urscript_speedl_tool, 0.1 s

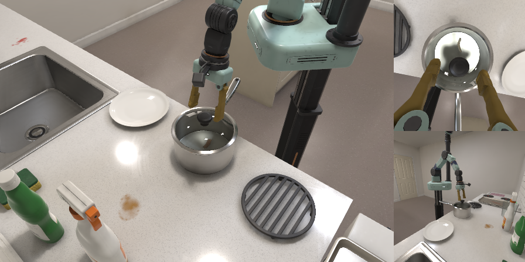R 20 500 565, -13 98 -16, -76 0 65, 68. Camera 666, 0 72 70, 100 1 0

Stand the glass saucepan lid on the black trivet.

speedl(in_tool([-0.009, 0.006, 0.081, 0.00, 0.00, 0.00]), a=5)
rq_move(83)
